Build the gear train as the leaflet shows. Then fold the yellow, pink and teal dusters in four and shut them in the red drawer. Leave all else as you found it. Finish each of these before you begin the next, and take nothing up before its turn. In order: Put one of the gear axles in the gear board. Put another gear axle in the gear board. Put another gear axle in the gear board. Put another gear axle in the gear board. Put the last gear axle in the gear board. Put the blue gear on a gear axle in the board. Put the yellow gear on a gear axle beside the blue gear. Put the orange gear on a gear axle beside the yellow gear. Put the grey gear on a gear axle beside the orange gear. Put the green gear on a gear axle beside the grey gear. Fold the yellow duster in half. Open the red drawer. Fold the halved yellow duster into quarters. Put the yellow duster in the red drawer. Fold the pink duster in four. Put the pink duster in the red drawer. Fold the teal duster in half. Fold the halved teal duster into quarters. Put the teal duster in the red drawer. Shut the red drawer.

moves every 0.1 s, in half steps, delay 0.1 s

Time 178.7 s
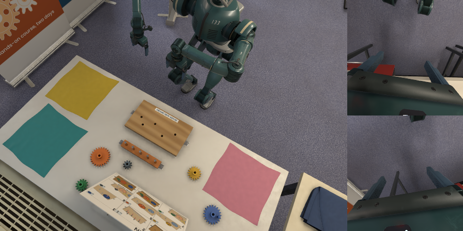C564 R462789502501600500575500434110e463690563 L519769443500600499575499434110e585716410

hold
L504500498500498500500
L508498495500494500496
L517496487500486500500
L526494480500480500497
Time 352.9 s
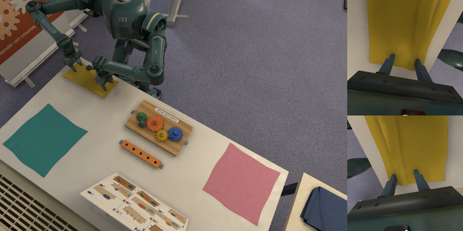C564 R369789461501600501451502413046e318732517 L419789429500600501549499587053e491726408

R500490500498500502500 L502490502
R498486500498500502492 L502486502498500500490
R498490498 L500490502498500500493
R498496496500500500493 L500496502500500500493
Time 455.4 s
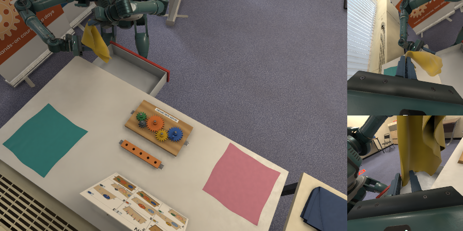C564 R407749471594525525526500403024e306728513 L414694452419556514556570543003e493700499

hold
hold
hold
hold
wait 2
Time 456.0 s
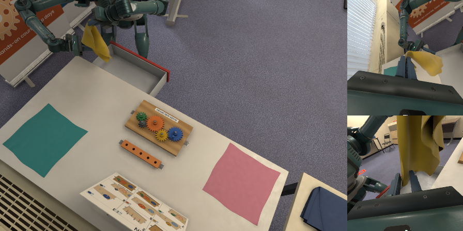C564 R407749471594525525526500403024e306728513 L414694452419556514556570543003e493700499

hold
hold
hold
hold
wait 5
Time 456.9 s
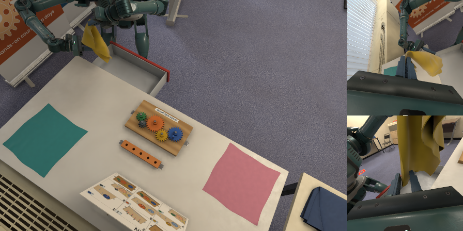C564 R407749471594525525526500403024e306728513 L414694452419556514556570543003e493700499

hold
hold
hold
hold
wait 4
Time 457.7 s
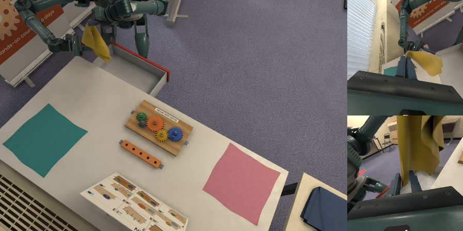C564 R407749471594525525526500403024e306728513 L414694452419556514556570543003e493700499

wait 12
R500500500500500500490
R500500500500500500490
R500500500500500500490
R500500500500500500503
R500500500500500500497
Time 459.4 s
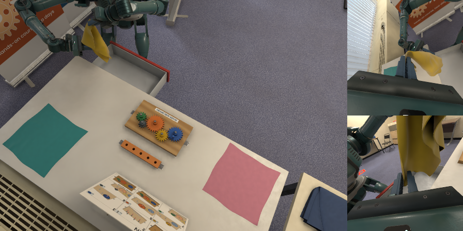C564 R407749471594525525526500403012e306728513 L414694452419556514556570543003e493700499

hold
hold
hold
R500500500500500500495
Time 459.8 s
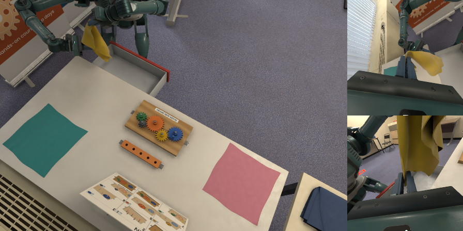C564 R407749471594525525526500403009e306728513 L414694452419556514556570543003e493700499

R500500500500500500495
hold
R500500500500500500504
R500500500500500500495
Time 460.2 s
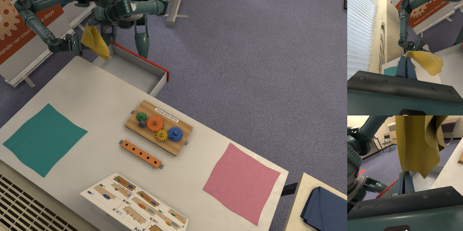C564 R407749471594525525526500403004e306728513 L414694452419556514556570543003e493700499

hold
hold
hold
hold
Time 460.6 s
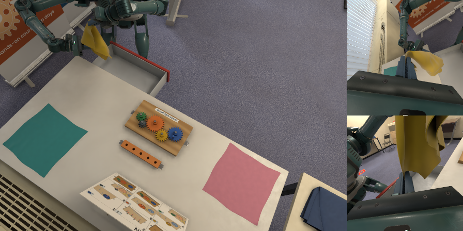C564 R407749471594525525526500403003e306728513 L414694452419556514556570543003e493700499

hold
hold
hold
hold
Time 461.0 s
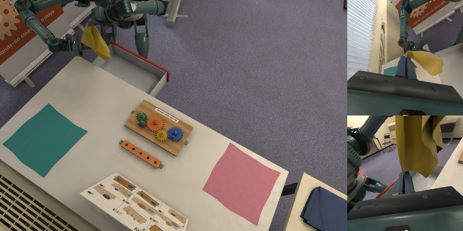C564 R407749471594525525526500403003e306728513 L414694452419556514556570543003e493700499

hold
hold
hold
hold
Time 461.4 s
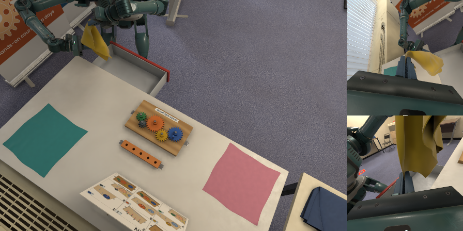C564 R407749471594525525526500403003e306728513 L414694452419556514556570543003e493700499

hold
hold
hold
hold
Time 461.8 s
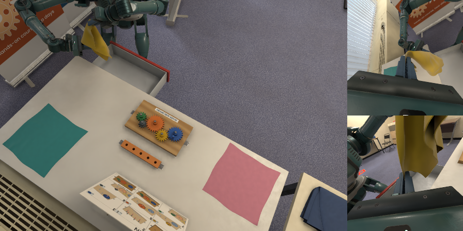C564 R407749471594525525526500403003e306728513 L414694452419556514556570543003e493700499

hold
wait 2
R496498498498502502500 L500500498500498500500
R492498497498504504500 L499502492
R486498495495508508500 L499504486498494500500
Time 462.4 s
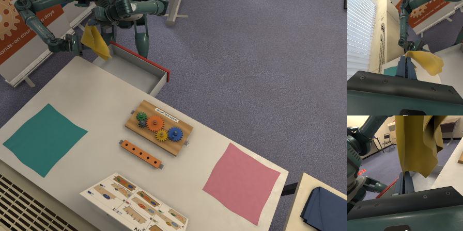C564 R407749470594525525526500403003e306727513 L414694452419556514556570543003e493700499

R479498490493512511500 L500506480498492500500
R473496488491516515500 L500508474496490498500
R469496488488518519500 L498512470496488498500
R467496485488520519500 L499514466494486498500
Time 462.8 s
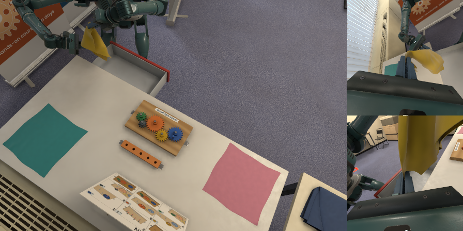C564 R403749469593533516518497402003e303725517 L414695448418557509554571545003e492700499

R467496485488520519500 L501516462494486498500
R465494485488520519500e486476531 L501518460496486496500
R465494485488518519500 L499522462496484496500
R465492485488518519500 L501524464494484498500
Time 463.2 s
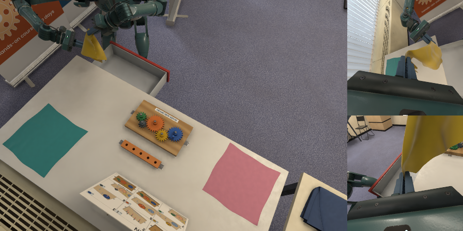C564 R396748465588547499505490401003e299721524 L414699440419559499552571548003e490701499

R465494483488520519500 L503526464494486498500
R465492483488520519500 L503526466496486498500e504502498
R465492485488520519500 L498528468496486498500e502500498
R465492485488520519500 L500528470496488498500
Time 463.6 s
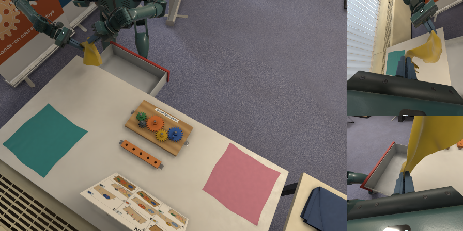C564 R389746462580558483493481402003e297718530 L414704433421561489548572551003e491702498

R465492483490520519500 L500530472496488498500
R467492483490518519500 L498532474496488498500
R467490481488518519500 L498534476496488498500
R467490481488520519500 L498532476496488498500
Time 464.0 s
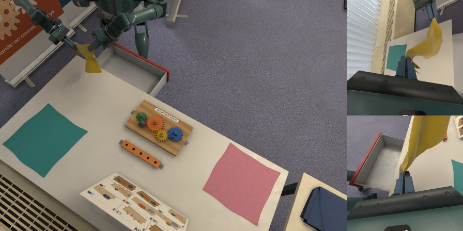C564 R381744459568566468483472406003e296716534 L414711427424562480545572553003e492704498

R467492481488520519500 L498534476496490498500
R469494482488520519500 L496534478496490498500
R469492480488520519500 L494534479496488498500
R469492480488518519500 L494534479496488498500
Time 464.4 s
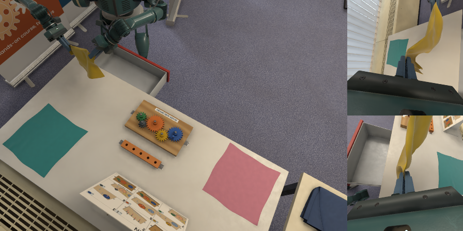C564 R375743455553571454475461411003e295715535 L414718422427562473542573554003e492706497

R471494480488518519500e504480502 L496534480496490498500
R474496478488520519500e506478498 L494536479496490498500
R474494478488520519500 L491534481498490498500
R474496478488520519500 L489534481498490498500
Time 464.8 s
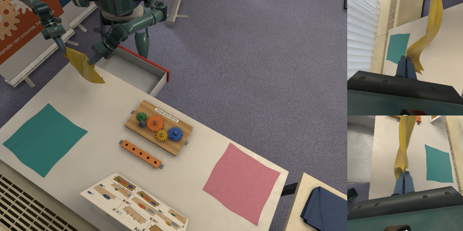C564 R369741450536573441470450419003e296711535 L413725417430563465539574555003e492708496

R476498476488520519500 L489534481496490498500
R478498476488520519500 L489534483496490498500
R478498476488518519500 L491534483496490498500
R478500476488518519500 L489532483496490498500
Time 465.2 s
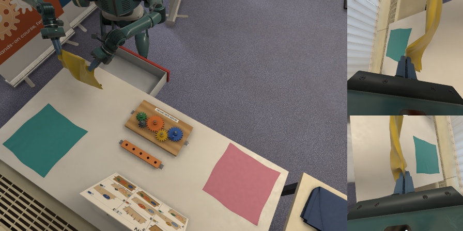C564 R363741445517571432467439428003e298708533 L410732413434563459536574556003e491710495

R480502476488520519500 L489528485496490498500
R482502479489518517500 L491524487498492500500
R485502483491514515500 L495518490498494500500
R489502487493510510500 L496512494
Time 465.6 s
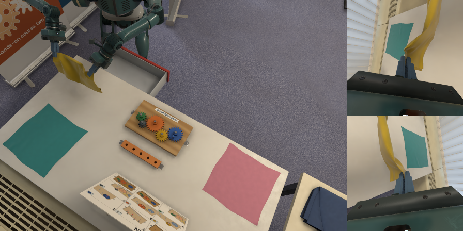C564 R359741440498566425467429438003e301704529 L408738410438563454533575557003e488712495

R493500491496508506500 L498508498500498498500
hold
L500502498
L500500498
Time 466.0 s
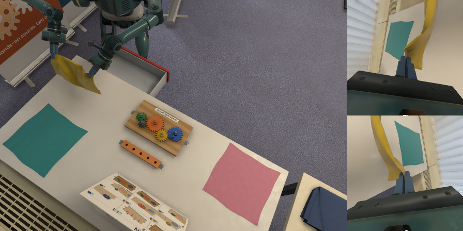C564 R357741438490563423467425443003e303703527 L408740409439563452533575557003e488712494

hold
hold
hold
hold
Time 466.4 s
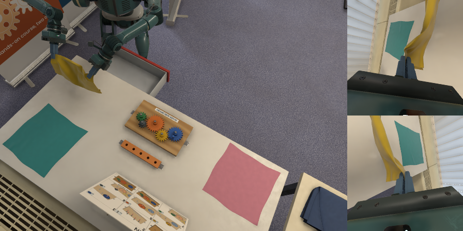C564 R357741438491563423467425443003e303703527 L408740409439563452533575557003e487712494

hold
hold
hold
hold
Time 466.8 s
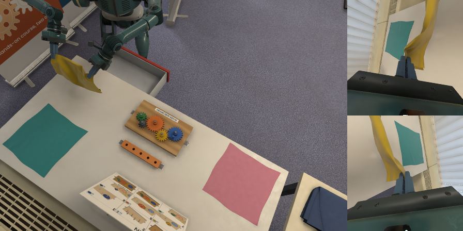C564 R357741438491563423467425443003e303703527 L408740409439563452533575557003e487712494

hold
hold
hold
hold
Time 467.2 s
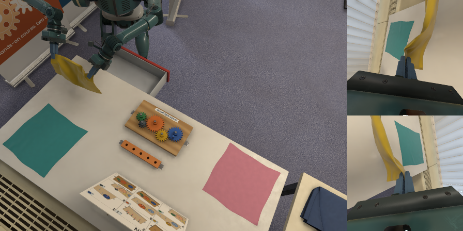C564 R357741438491563423467425443003e303703527 L408740409439563452533575557003e487712494

hold
R498502498 L498502498
R496504496 L498504496502500502500
R494510494502502500500 L497508492502502502500
